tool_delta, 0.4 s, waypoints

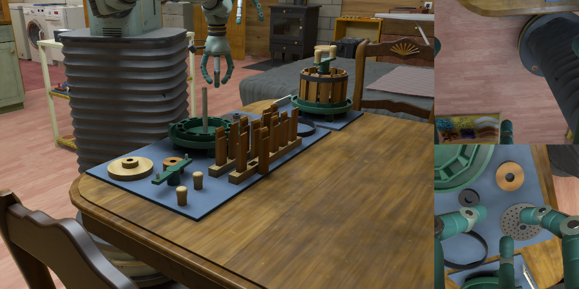R -3 310 1340, -1 100 2, 0 -2 100, 39, tips 0 -32 146, 21 12 145, -21 12 145. L 97 144 1691, 0 100 0, -20 0 -98, 142, tips 0 82 147, 71 -41 147, -71 -41 147. Base. Camera 1186, 0 37 93, 100 1 0

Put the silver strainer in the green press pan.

R426585613499499489506t500502501i505503502m495503502 L500500500500500500500 B500500500
